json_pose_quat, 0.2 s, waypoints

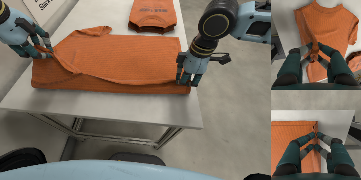R 406 -140 877, -2 0 -100, -100 0 2, 0, tips 19 -8 131, 19 8 132, -19 1 131, -19 -14 131. L 408 330 973, 30 0 -96, 96 0 30, 0, tips 19 4 131, 19 -10 132, -19 -11 132, -19 3 130. Base. Head 6 57. Camera 121 8 1238, 54 5 -84, 10 -100 0
{"right": {"position": [0.406, -0.140, 0.877], "rotation": [0.004, 0.708, -0.707, -0.007], "gripper": 0.000, "thumb": [0.019, -0.008, 0.131], "index": [0.019, 0.008, 0.132], "middle": [-0.019, 0.001, 0.131], "ring": [-0.019, -0.014, 0.131]}, "left": {"position": [0.408, 0.330, 0.973], "rotation": [0.106, 0.700, 0.698, 0.105], "gripper": 0.000, "thumb": [0.019, 0.004, 0.131], "index": [0.019, -0.010, 0.132], "middle": [-0.019, -0.011, 0.132], "ring": [-0.019, 0.003, 0.130]}, "base": [0.000, 0.000, 0.000], "head": [0.100, 1.000]}

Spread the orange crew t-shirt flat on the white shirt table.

{"right": {"position": [0.420, -0.138, 0.875], "rotation": [0.019, 0.707, -0.706, -0.024], "thumb": [0.019, 0.023, 0.110], "index": [0.019, -0.035, 0.095], "middle": [-0.019, -0.038, 0.094], "ring": [-0.019, 0.027, 0.100]}, "left": {"position": [0.438, 0.330, 0.964], "rotation": [0.081, 0.704, 0.701, 0.081], "thumb": [0.019, -0.028, 0.107], "index": [0.019, 0.036, 0.093], "middle": [-0.019, 0.034, 0.095], "ring": [-0.019, -0.036, 0.095]}, "head": [0.100, 0.992]}
